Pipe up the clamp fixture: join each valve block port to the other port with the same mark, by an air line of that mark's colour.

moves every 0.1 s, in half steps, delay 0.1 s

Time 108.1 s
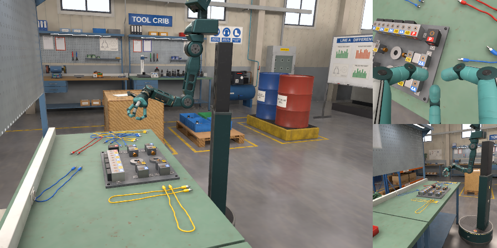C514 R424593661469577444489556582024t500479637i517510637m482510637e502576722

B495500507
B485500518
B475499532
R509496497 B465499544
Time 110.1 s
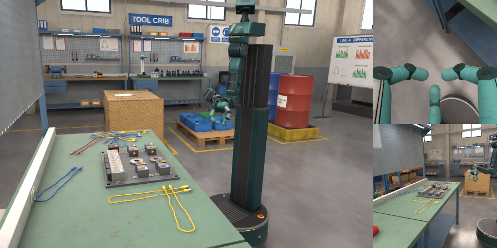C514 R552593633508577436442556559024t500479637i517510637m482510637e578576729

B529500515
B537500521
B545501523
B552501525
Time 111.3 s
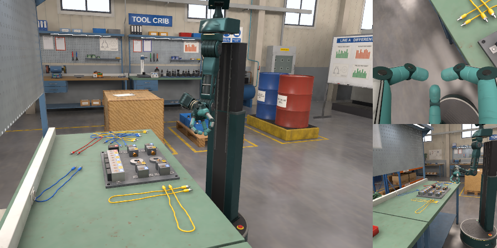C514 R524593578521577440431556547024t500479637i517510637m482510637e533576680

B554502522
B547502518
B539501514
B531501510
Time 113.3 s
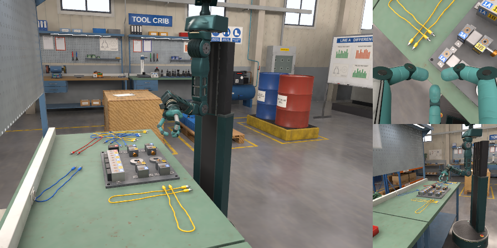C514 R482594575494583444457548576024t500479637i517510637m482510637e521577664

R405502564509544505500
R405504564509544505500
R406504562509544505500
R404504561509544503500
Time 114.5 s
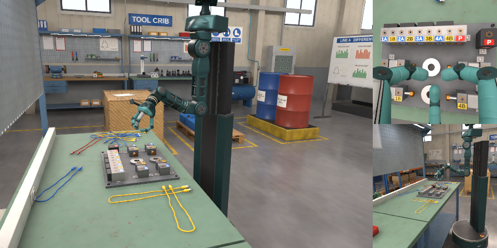C514 R440596602460587470511537592024t500479637i517510637m482510637e520577662

R470488553500516494500
R458482577499522489500
R449478591502526488500
R444476599502528488500
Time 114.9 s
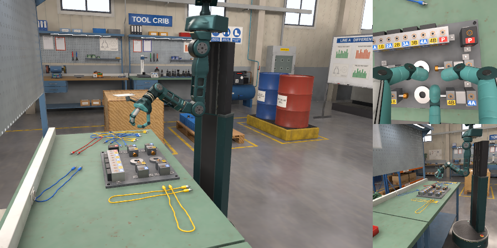C514 R433593615462589475524536590024t500479637i517510637m482510637e517577661

R443478601502530488500
R446478600502530488500
R446478600502528488500
R447478598502528488500
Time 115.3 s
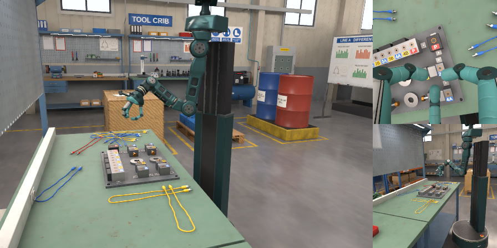C514 R420588637466592483547532582024t500479637i517510637m482510637e506576660

R445476598502528488500
R444476599502528488500
R446478600502528488500
R446478600502528488500
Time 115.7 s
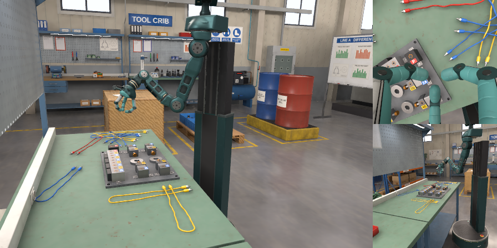C514 R408583659472596490566526571024t500479637i517510637m482510637e490572666

R446476600500528487500
R446476600499528489500
R445478598501528490500
R444478599501528490500
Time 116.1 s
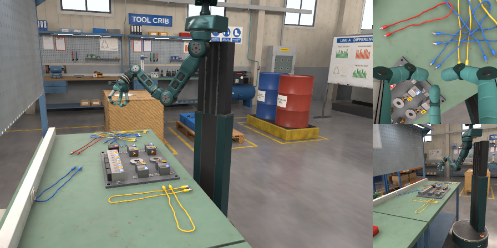C514 R396578681480598495581520555024t500479637i517510637m482510637e475564675

R444476599501528490500
R446476600501528490500
R446478600503528491500
R446478600503528491500
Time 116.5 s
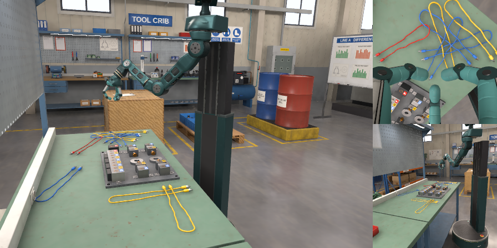C514 R383573703488599499592511536024t500479637i517510637m482510637e461551685

R446478594503528492500
R455482578502522494500
R469486555501516496500
R484492529503508499500
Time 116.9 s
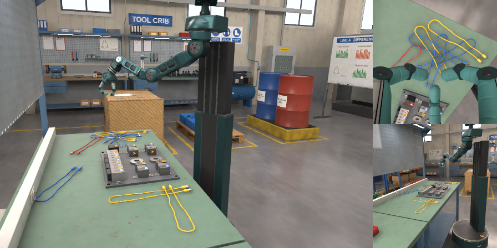C514 R373569722495600501598505519024t500479637i517510637m482510637e451532695

hold
hold
hold
hold
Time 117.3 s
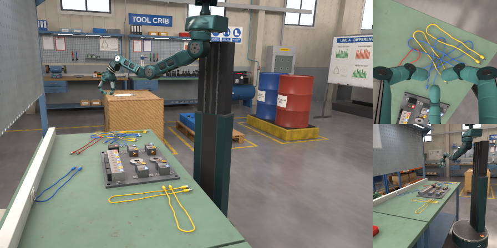C514 R372569724495600502599504517024t500479637i517510637m482510637e449527696

hold
R500502500
R500508500e500510500
R500518500e500520500
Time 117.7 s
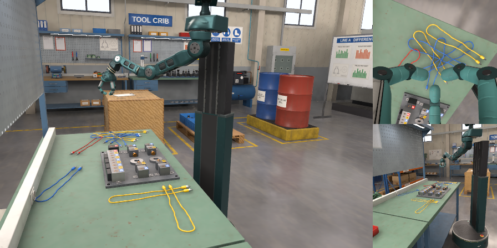C514 R372569724495600502598504517024t500479637i517510637m482510637e449528696

R500528500e500530500
R500536500e500538500
R500546500e502546501
R500552500e503548499
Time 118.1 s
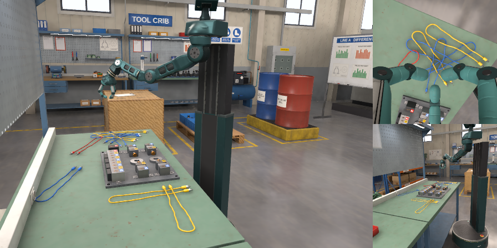C514 R372576724495600502598504517024t500479637i517510637m482510637e449534696

R500556500e503548499
R500548500e503546499
R501544498e500546500
R500542500e500544500
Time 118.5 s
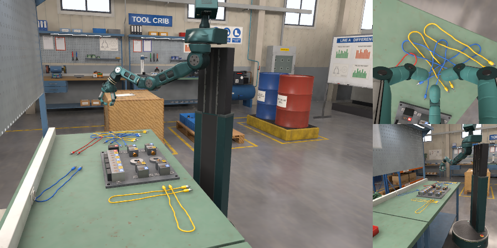C514 R371588724495600502598505517024t500479637i517510637m482510637e449544696

R500544500e500544500
R500542500e500544500
R502542501e500546500
R502546501e503546499
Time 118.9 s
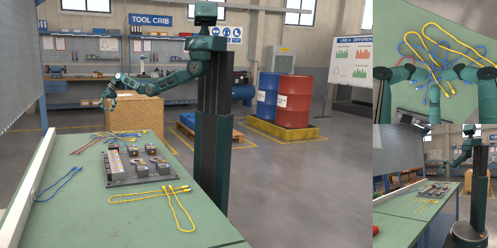C514 R371598724495600502598504517024t500479637i517510637m482510637e449554696

R500544500e500542500
R501540498e500542500
R501538498e500542500
R500540500e500542500
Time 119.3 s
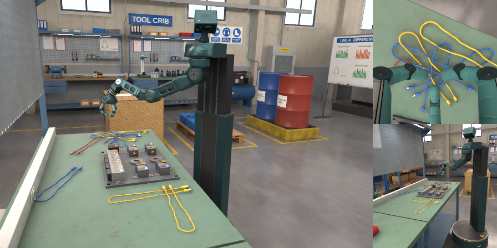C514 R372607724495600502598504517024t500479637i517510637m482510637e449564696

R500542500e500542500
R500542500e500542500
R500542500e500542500
R500542500e500544500
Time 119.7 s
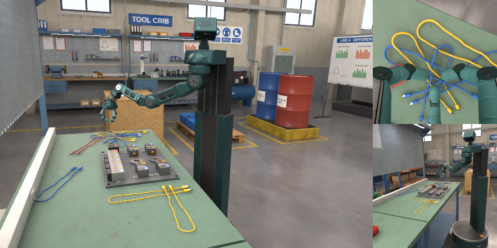C514 R372617724495600502598504517024t500479637i517510637m482510637e449573696

R500542500e500544500
R500538500e500542500
R500528500e500536500
R500516500e500524500
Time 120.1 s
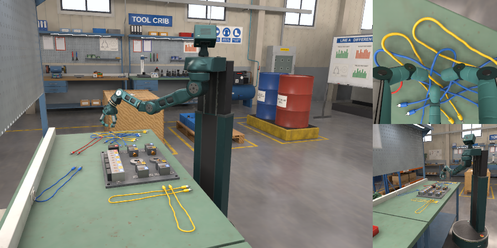C514 R372625724495600502598504517024t500479637i517510637m482510637e449583696

R500508500
hold
hold
hold
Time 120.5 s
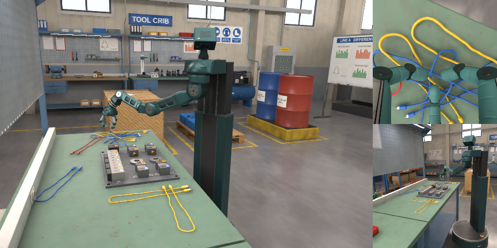C514 R372627724495600502598504517024t500479637i517510637m482510637e449585696

hold
R499516504500496500500
R499530510500492500500
R498536512500490500500
R496534511502490501500
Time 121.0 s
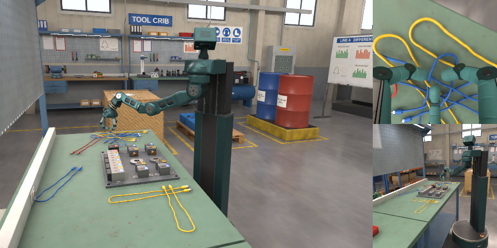C514 R371631726495600502598504521024t500479637i517510637m482510637e449585697

R499528508502494501500
R501522503
R500516500
R500510500
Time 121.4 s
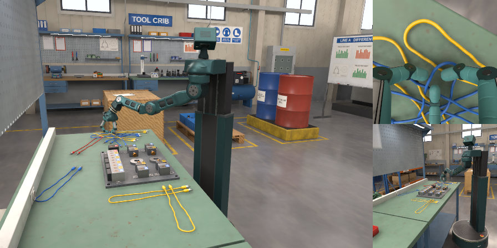C514 R371637727495600502597504524024t500479637i517510637m482510637e449584698

R500506500
hold
hold
hold
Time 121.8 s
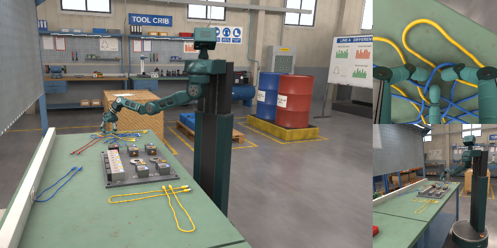C514 R371638727495600502597504524024t500479637i517510637m482510637e449584698

Rt500505500i496497500m504497500
hold
Rt500505500i495497500m505497500
Rt500504500i495497500m505497500
Rt500504500i495497500m505497500
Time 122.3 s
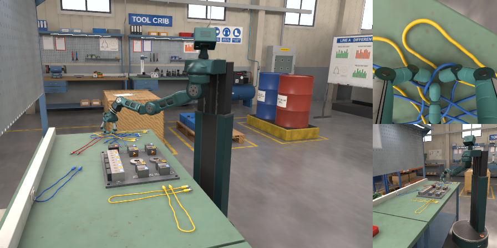C514 R371638727495600502597504524015t500484637i514508637m486508637e449584698

Rt500505500i495497500m505497500
Rt500505500i495497500m505497500
Rt500506499i495497499m506497499
Rt500501498i494496498m502499498
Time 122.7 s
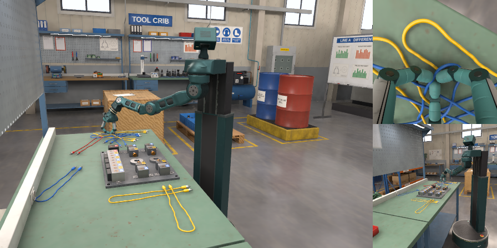C514 R371638727495600502597504524007t500488638i509505638m490506638e449584698

Rt500504497i495497496m505497496
Rt500508495i491495493m509495493
Rt500511492i488493489m513493490
Ri487493489m513493490
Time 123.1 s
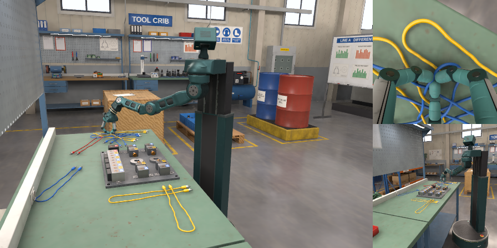C514 R371638727495600502597504524004t500488638i508505638m491505638e449584698

hold
hold
hold
R500496500
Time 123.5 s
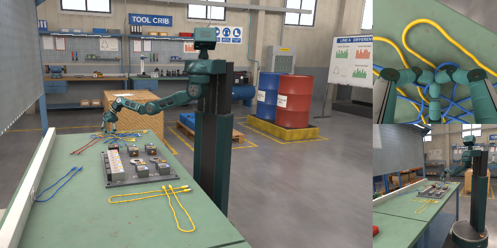C514 R371638727495600502597504524003t500489637i508505638m492505637e449584698

R500488500
R500476500
R500468500
R500472500
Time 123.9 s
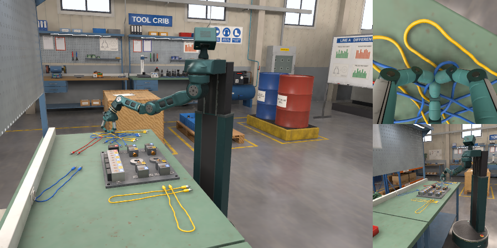C514 R371635727495600502597504524003t500489637i508504638m492505637e449584698

R500484500
hold
hold
hold
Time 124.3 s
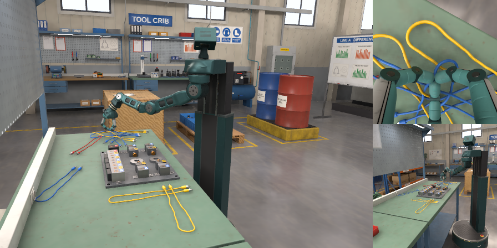C514 R371631727495600503597504524003t500489637i508504638m492505637e449583698

hold
hold
R500496500
R500488500e500486500
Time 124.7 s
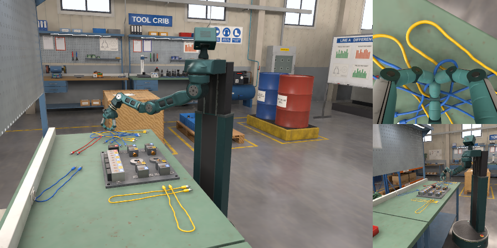C514 R371632727495600502597504524003t500489637i508504638m492505637e449583698

R500478500e500476500
R500470500e500468500
R503464499e500462500
R501454498e500456500
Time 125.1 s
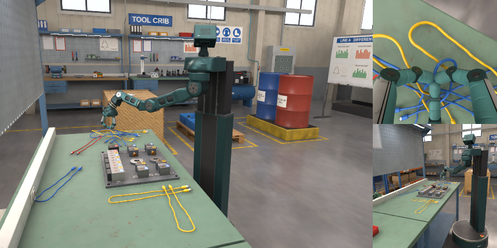C514 R371627727495600502597504524003t500490637i508504638m492505637e448579698

R500446500e499452502
R500446500e497452501
R502452501e499454502
R503454499e500456500
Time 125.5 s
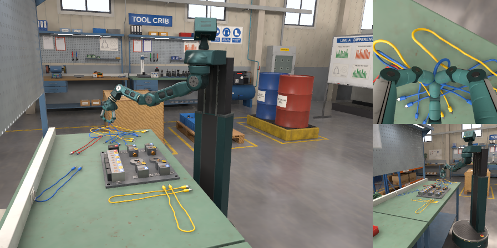C514 R371616727495600502597504524002t500490637i508504638m492505637e448569698

R501456498e500456500
R500456500e499454502
R500456500t500510494e499454502
R500456500e499454502
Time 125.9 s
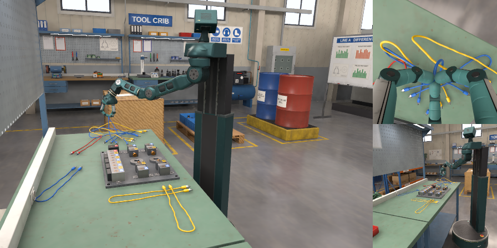C514 R371606727495600502597504524002t500490637i508504638m492505637e448559698

R500452500e499454502
R500456500e500456500
R500454500e500456500
R501458498e500458500
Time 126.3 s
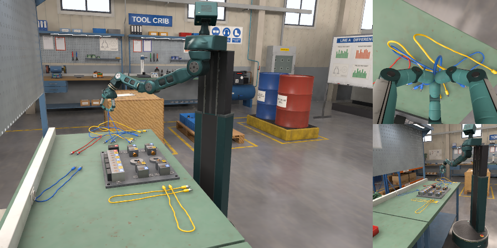C514 R371596727495600502597504524002t500490637i507504638m492505637e448549698

R501456498e500458500
R502456501e500456500
R502454501e499454502
R500454500e499454502
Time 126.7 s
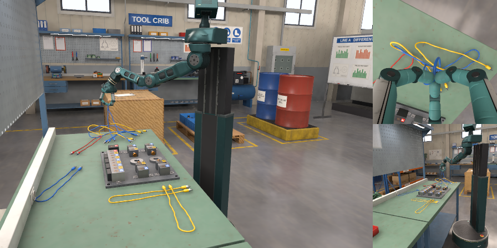C514 R371587727495600502597504524002t500490637i507504638m492505637e448539698

R500456500e500456500
R500456500e500456500
R500460500e500456500
R500466500e500458500
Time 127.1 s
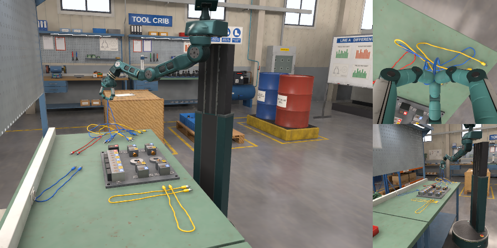C514 R371577727495600502597504524002t500490637i507504638m492505637e448530698

R500476500e500468500
R503486499e499486502
hold
R500496500
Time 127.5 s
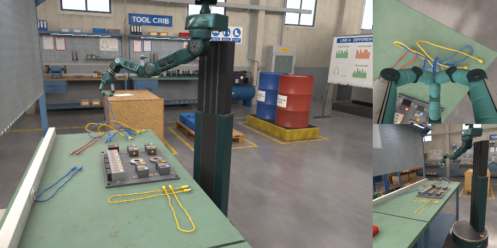C514 R371572727495600502597504524002t500490637i507504638m492505637e449523698

hold
hold
hold
R500474500501500503500
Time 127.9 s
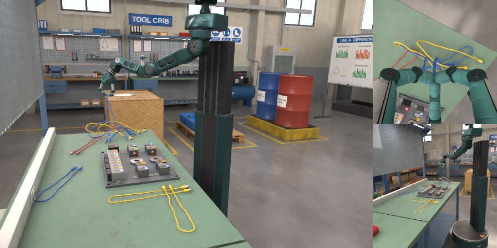C514 R371572727495600502597504524002t500490637i507504638m492505637e449523698

R498450499502498507500
R498440499504498508500
R498440499504498508500
R496440499504500508500
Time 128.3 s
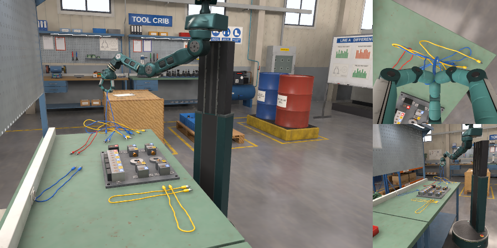C514 R370564727491600504596508525002t500490637i507504638m492505637e449524698

R498440499504500508500
R498442499504498508500
R498442499504498508500
R498442499504498508500
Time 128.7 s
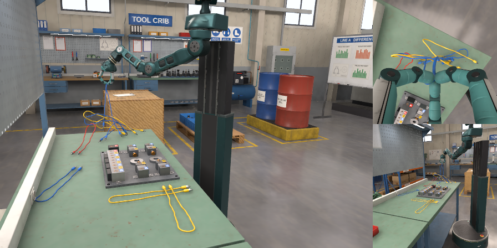C514 R370551727485599507596513526002t500490637i507504638m492505637e448523698

R498442499502498507500
R498440499502500507500
R498442499504500508500
R496442499504498508500
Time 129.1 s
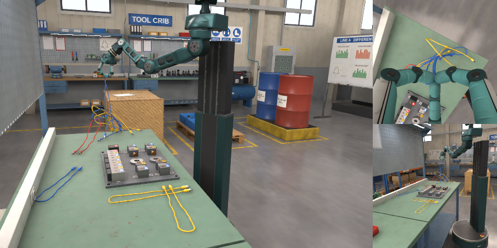C514 R369538727479597509595517527002t500490637i507504638m492505637e447519699

R496442499504498508500
R498442499504500508500
R498442499504500508500
R498442499504498508500
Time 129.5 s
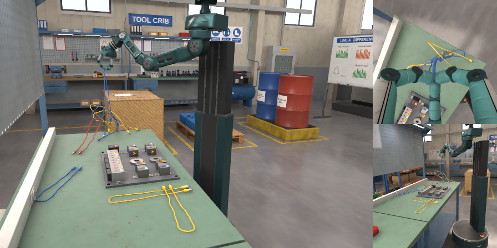C514 R368526727473596512593522529002t500490637i507504638m492505637e446514700

R499444497504498508500
R500466500
hold
hold
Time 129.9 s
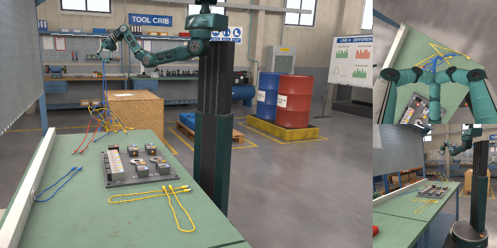C514 R367515727469594514592526530002t500490637i507504638m492505637e445509701

hold
hold
hold
hold
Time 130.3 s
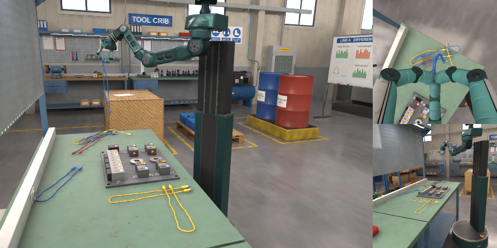C514 R367515727469594513592526530002t500490637i507504638m492505637e445509701

hold
hold
hold
hold
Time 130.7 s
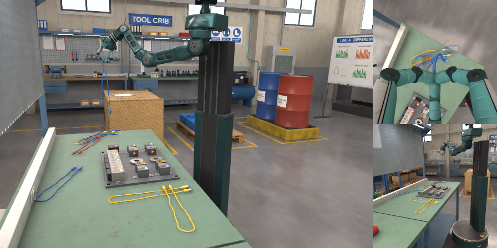C514 R367515727469594513592526530002t500490637i507504638m492505637e445509701

hold
hold
hold
hold
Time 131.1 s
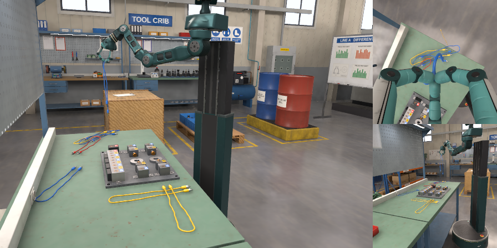C514 R367515727469594513592526530002t500490637i507504638m492505637e445509701

hold
hold
hold
hold
